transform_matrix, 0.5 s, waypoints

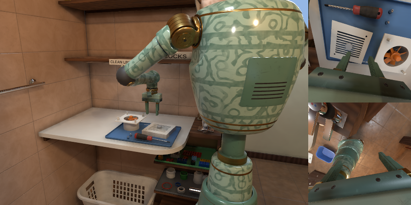R 239 -169 201, 0 0 -100, 21 -98 0, 110. L 428 279 121, 2 -1 -100, 57 82 0, 52. Base. Camera -780 511 514, 95 -19 -26, -20 -98 0
right matrix: 0.979 0.205 -0.004 0.239 0.205 -0.979 0.002 -0.169 -0.003 -0.003 -1.000 0.201; gripper: 0.110
left matrix: -0.824 0.567 0.017 0.428 0.567 0.824 -0.007 0.279 -0.018 0.003 -1.000 0.121; gripper: 0.052
base: 0.000 0.000 0.000

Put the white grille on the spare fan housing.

right matrix: 0.979 0.205 -0.003 0.238 0.205 -0.979 0.002 -0.169 -0.003 -0.003 -1.000 0.201
left matrix: -0.797 0.604 0.009 0.406 0.604 0.797 -0.011 0.242 -0.014 -0.003 -1.000 0.087
